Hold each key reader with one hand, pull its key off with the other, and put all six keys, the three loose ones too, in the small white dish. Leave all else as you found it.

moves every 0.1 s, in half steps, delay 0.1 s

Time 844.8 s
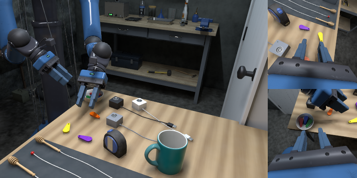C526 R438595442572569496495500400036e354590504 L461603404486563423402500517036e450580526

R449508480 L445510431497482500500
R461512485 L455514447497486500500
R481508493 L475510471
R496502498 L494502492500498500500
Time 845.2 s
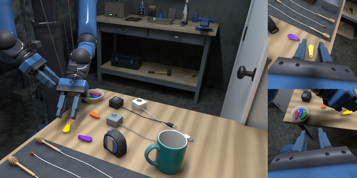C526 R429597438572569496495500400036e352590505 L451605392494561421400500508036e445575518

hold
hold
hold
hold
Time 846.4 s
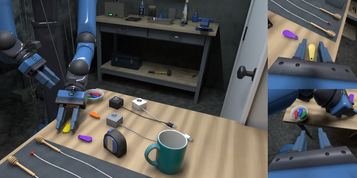C526 R429597438572569496495500400036e352590505 L452615390495561421400500506036e445574516

L500500500
hold
hold
hold
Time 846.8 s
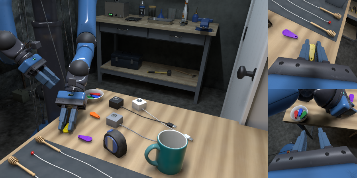C526 R429597438572569496494500400036e352590505 L452616390495561421400500506020e445574516

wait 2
L501480502
L503462510
L511458535503500500500
L519460563504500499500
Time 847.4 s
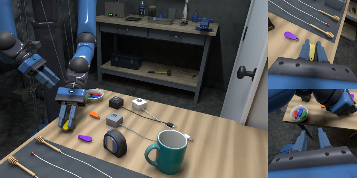C526 R429597438572569496495500400036e352590505 L452610392495562421400500506020e445576519

L524466582504500499500
L526476590504500499500
L529486590506500500500
L529492590
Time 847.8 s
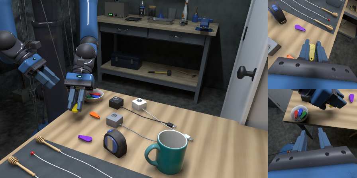C526 R429597439572569496495500400036e352590505 L458604410496564423400500505020e446584533

L528494592506500500500
L528496592
L528500592506500500500
L528504592506502500500
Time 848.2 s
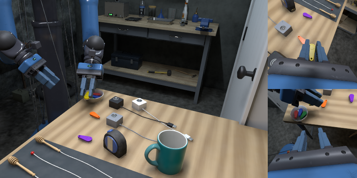C526 R429597438572569496495500400036e352590504 L464602430496567426400500505020e445589548

L525510579504500499500
L519514563504500499500
L511510535
L503504510
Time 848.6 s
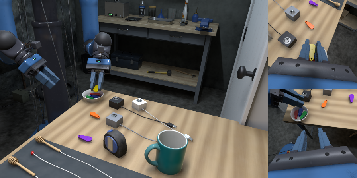C526 R429597439572569496495500400036e352590505 L469604446496569428400500505020e443591558

hold
hold
L498512501
L500522503
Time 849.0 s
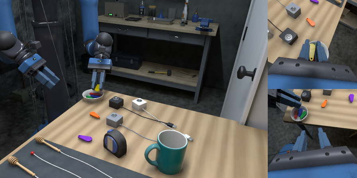C526 R429597438572569496495500400036e352590505 L469605446496569428400500505020e443591559

L500522503
L500514500500500500510
L500508500500500500507
L500502500
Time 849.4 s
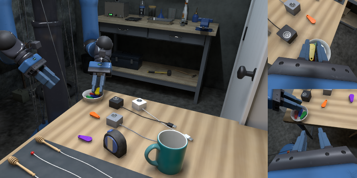C526 R429597439572569496495500400036e352590505 L469609446496569428400500506020e443591560

hold
hold
hold
hold
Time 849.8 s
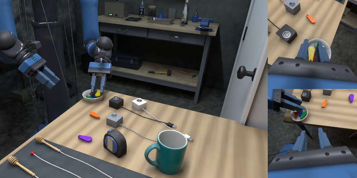C526 R429597439572569496494500400036e352590505 L469609446496569428400500506027e443591560

hold
R518500475500506500500 L500492500
R538502449500512497500 L500484500
R553504432499516496500 L502480499
R558504423499520496500 L504476499500500500509
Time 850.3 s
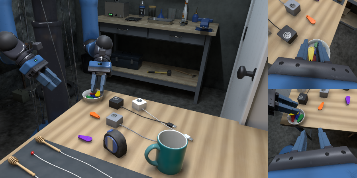C526 R435598431573568492489500401036e356588498 L469607446496569428400500506027e443591559

R562504419499522496500 L511470501
R562504419498522494500 L518466500
R561504420498520494500 L530468498
R559506418498522494500 L538474499
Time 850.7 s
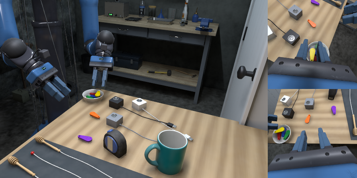C526 R449599414573566480474500403036e365583488 L472600446496569428400500506036e445591555

R561508417498522494500 L544480499498500501500
R562508419497522497500 L547486500
R561510420497522497500 L544492499
R559514424496520495500 L540496500499500498500
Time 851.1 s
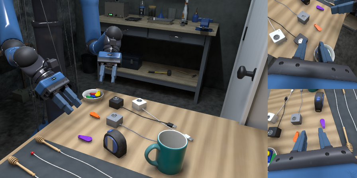C526 R462601396571563468459500409036e375574477 L482597446496569427400500506036e449590552

R551520433496518495500 L531502500
R539522446497514497500 L526506499
R520514470499508498500
R505504490 L503500500
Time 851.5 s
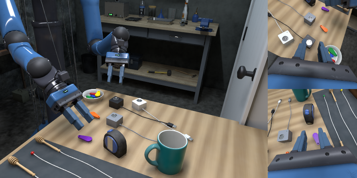C526 R472605383569561460449500414036e383564469 L488597446496568427400500506036e451589551

hold
hold
hold
hold
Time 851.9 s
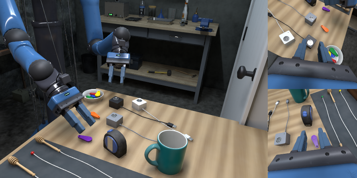C526 R472605382568560459449500414036e383564469 L488597446496568427400500506036e451589551

R502520499
R505538496
R506538498
R506532498
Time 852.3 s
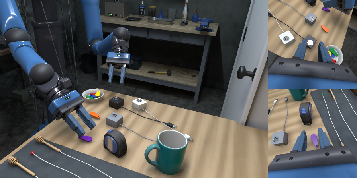C526 R473611382568560459449500414036e385561468 L488597446496568427400500506036e451589551

R503522497
R502514499500502500474
R500506500
R500502500
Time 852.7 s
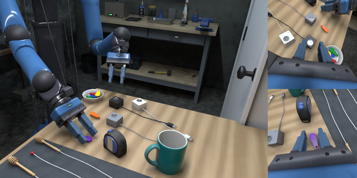C526 R474615381568560459448500415036e386559466 L488597446496568427400500506036e451589551

hold
R500500500
hold
hold
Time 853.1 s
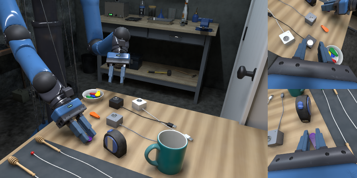C526 R474615381568560458448500415021e386559466 L488597446496568427400500506036e451589551

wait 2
R500482503
R499464511500498500500
R497456539500494500500
R494460570501492502500
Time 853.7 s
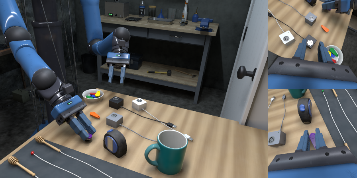C526 R474611383568560459449500414021e383565471 L488597446496568427400500506036e451589551

R492468590501490502500
R493476597503488503500
R492486599503488503500
R493490600503488503500
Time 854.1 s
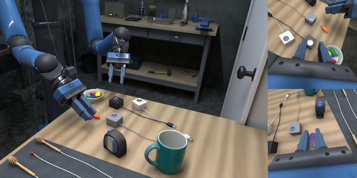C526 R472604403570562465455500411021e377577484 L488597446496568427400500506036e451589551

R493494600503488503500
R493494600501488502500
R493496600501488502500
R493498600501488504500
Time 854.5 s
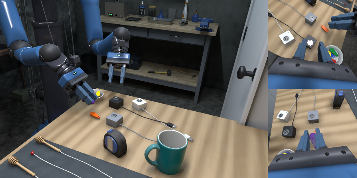C526 R470603424571564471463500407021e370584496 L488597446496568427400500506036e451589551

R493502600503488503500
R492504599503488503500
R493510587503488503500
R496512569501490502500
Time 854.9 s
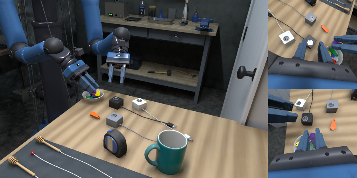C526 R467603445572566478471500404021e364588505 L488597446496568427400500506036e451589551

R498510538
R500504513
hold
hold
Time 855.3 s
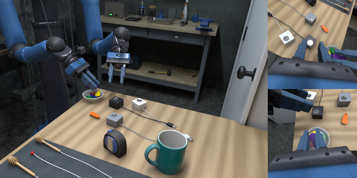C526 R467605452572567480474500404021e362589508 L488597446496568427400500506036e451589551

R500514500
R497526500
R497524500
R500516500500500500510
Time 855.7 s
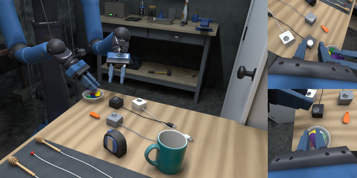C526 R467608452572567481474500403021e361589508 L488597446496568427400500506036e451589551

R500508500500500500507
hold
hold
hold
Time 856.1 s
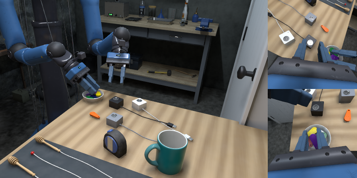C526 R467610452572567481474500403031e361589508 L488597446496568427400500506036e451589551

hold
R500500500
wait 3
R500478494500502500500
R502460480500504500509
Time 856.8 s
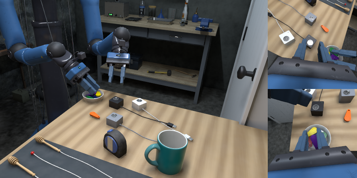C526 R467610452572567481474500404028e361589508 L488597446496568427400500506036e451589551

R505462444499510498500
R508476410499516498500
R507490394499518498500
R508500391499518496500
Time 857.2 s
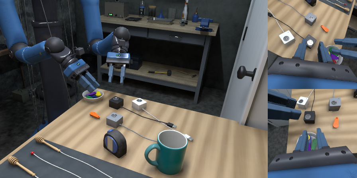C526 R468603438571566474465500406036e368586500 L488597446496568427400500506036e451589551

R507512405499518496500
R505518425499514498500
R502512459497508500500
R500504487
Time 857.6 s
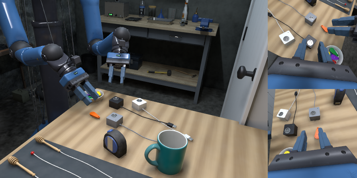C526 R470605419568564466455500411037e372582493 L488597446496568427400500506036e451589551

R500500500500502500500
R500500503
hold
hold
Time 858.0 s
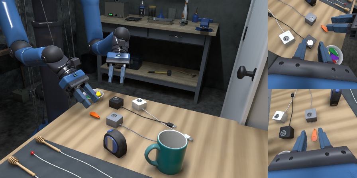C526 R470606419568564465454500411037e372582493 L488597446496568427400500506036e451589551

hold
R503520497
R505538496500502500500
R506538498
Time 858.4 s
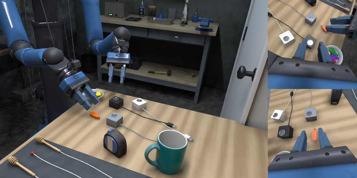C526 R470610418568564465454500411037e373582493 L488597446496568427400500506036e451589551

R506530498500502500500
R503522497
R502514499500500500473
R502506499
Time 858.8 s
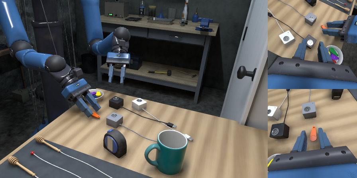C526 R471615418568564464453500412037e373582493 L488597446496568427400500506036e451589551

R500504500
hold
hold
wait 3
R498478504
